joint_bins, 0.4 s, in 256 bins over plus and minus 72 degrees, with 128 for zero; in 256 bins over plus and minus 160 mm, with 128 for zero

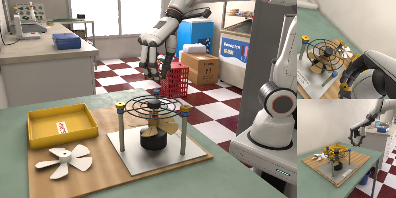R joints 53 -13 107 10 74 -77, 422 -283 1013, 1 0 -100, 100 -9 1, 16, tips 21 48 176, 34 84 177, 9 87 177, -14 61 80, -31 60 72. Torso joints 316. Base. Camera 1065 313 1272, -65 -66 -37, -71 70 0

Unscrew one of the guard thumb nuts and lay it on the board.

129 120 149 127 98 162 2 128 127 128 128 128 128 128 128 128 128 128 128 128 128 128 128 128 128 128
